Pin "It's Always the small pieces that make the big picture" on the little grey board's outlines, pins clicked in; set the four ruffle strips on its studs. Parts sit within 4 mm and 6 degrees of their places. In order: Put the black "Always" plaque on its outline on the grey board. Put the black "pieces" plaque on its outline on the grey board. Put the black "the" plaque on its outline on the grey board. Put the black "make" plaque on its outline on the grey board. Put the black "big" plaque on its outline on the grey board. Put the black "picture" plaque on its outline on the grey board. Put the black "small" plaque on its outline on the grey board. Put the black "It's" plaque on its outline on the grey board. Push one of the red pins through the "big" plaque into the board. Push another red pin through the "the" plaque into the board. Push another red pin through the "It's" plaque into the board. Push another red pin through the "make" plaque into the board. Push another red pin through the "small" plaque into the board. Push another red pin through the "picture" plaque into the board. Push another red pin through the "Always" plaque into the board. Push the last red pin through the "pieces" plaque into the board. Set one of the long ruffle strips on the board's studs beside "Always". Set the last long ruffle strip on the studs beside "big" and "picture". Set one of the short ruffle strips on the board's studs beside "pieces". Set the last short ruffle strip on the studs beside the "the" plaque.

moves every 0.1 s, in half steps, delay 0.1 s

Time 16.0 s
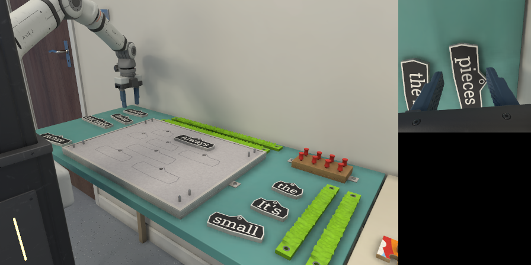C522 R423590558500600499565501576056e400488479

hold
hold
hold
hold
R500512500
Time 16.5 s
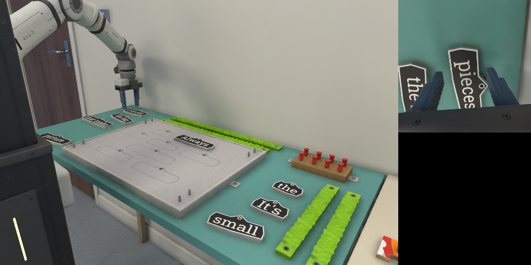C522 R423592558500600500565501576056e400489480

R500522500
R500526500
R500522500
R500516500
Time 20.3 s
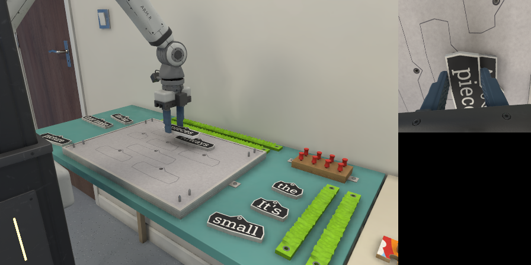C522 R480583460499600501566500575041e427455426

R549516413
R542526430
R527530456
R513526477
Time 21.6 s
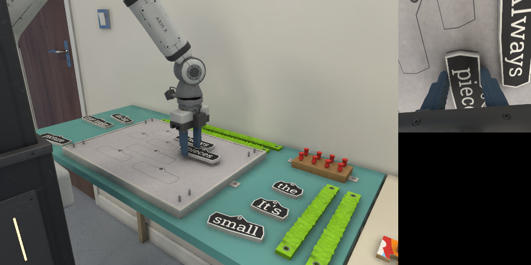C522 R492591439499600500566500575041e438460418

R500508500
R500504500500502500510
R500502500500500500509
R500502500500500500500
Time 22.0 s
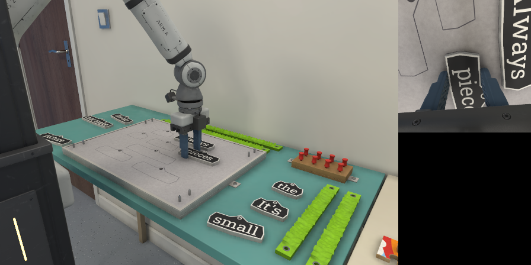C522 R492593439499600500567500575041e439461418

hold
R500496500
R501480498
R507464495
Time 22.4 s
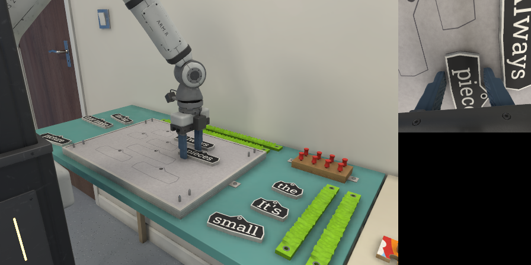C522 R492592439499600500567500575050e439461418

R532458479500502500500
R559462460
R579474446500504500500
R586486441500504500506
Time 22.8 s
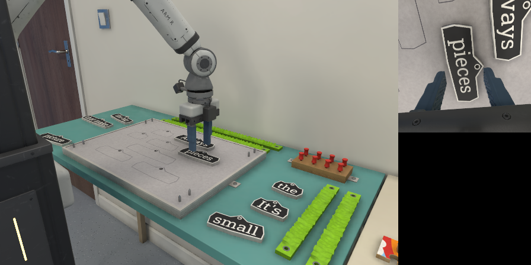C522 R501584433499600500567500574050e438459414

R589496440500504500500
R592500440500504500500
R592500440498506499500
R592502440
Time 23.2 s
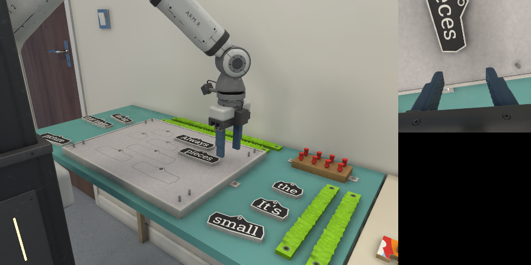C522 R520583421499600501570500572056e447466408

R589506440500504500500
R586512441500504500500
R575522449500504500500
R561532461499504497500
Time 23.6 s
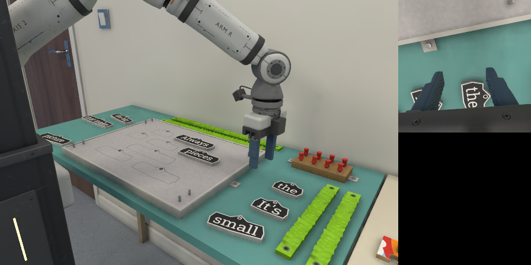C522 R539585408498600500572501569056e458479402

R538534478
R516528488
R504514498
R502504501500500500500
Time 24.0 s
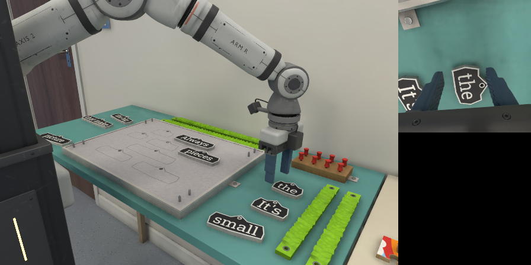C522 R546592404499600500573501568056e464489399

hold
hold
R497512501
R498522499
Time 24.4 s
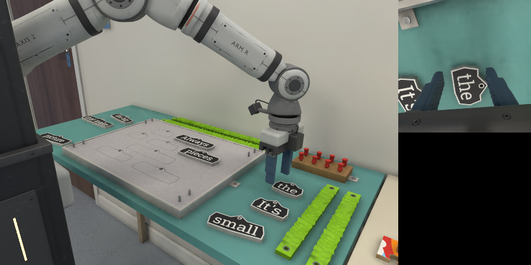C522 R546592404499600500573500568056e465490399

R500526500
R502520501
R500514500
R500510500
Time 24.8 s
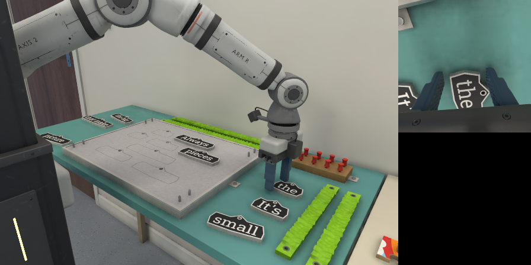C522 R546597404499600500573501568056e466492399

hold
hold
R499500502500500500478
hold
R500500500
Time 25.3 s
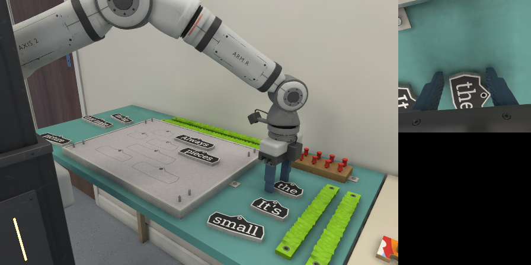C522 R546598404499600500573501568056e466493399

hold
hold
hold
R500496500
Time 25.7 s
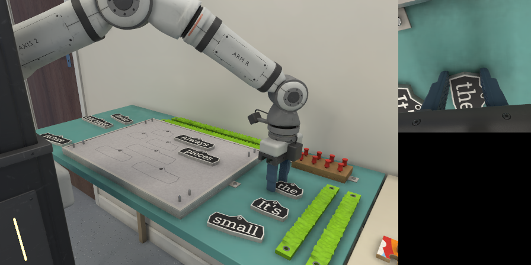C522 R546598404499600500573501568040e466493399

R497480501
R493462505
R473446519
R451440537
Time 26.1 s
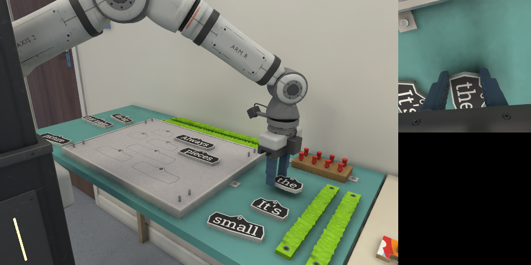C522 R545593405499600500573500568040e465490399

R431450553500498500500
R420466560
R415480564
R415488564500498500500
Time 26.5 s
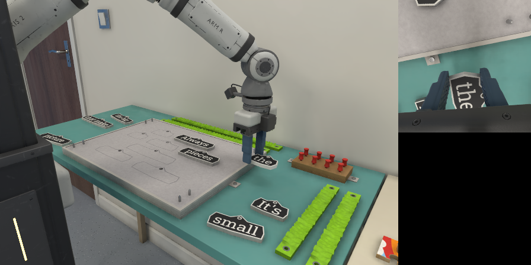C522 R530584416500600500572500569040e455475404

R413494563
R412498565
R414500566501498503500
R414500566
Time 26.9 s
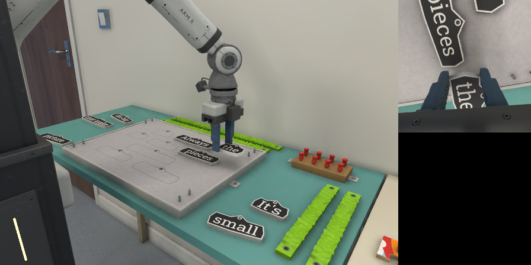C522 R512583429500600500572500570040e445464411

R415500564
R412500565500498500500
R412500565
R412500565
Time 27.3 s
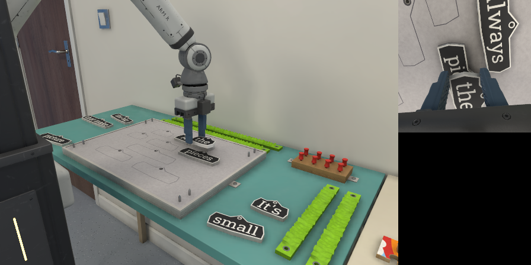C522 R493583443500600500571500571040e435458417

R414498566
R414500566502498501500
R414500566
R412500565500498500500
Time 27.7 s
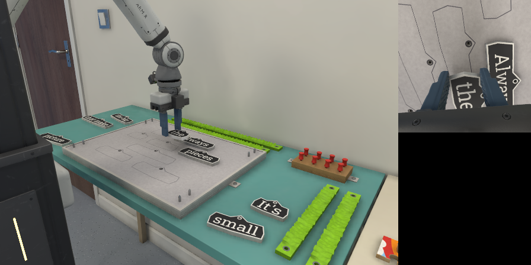C522 R475583457500600500570500571040e426453424

R412500565
R412500565501498503500
R415502564501498503500
R416508563
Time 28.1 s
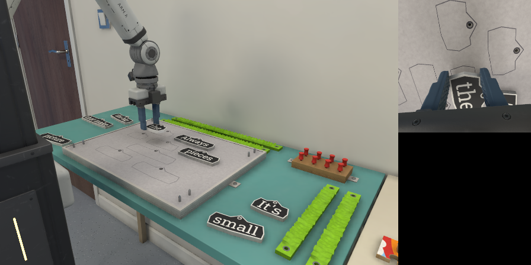C522 R457583470500600500569501572040e416451430

R424518556500498500500
R439526546
R464528528
R483524513
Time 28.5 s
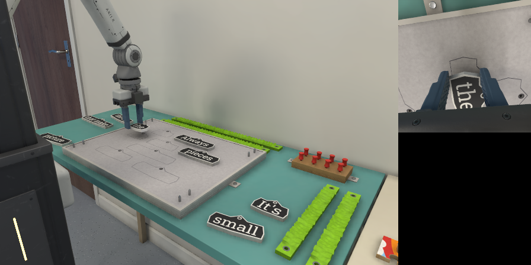C522 R442587481500600499568501573040e410451438

R495514504
hold
R500500500
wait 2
R500506500
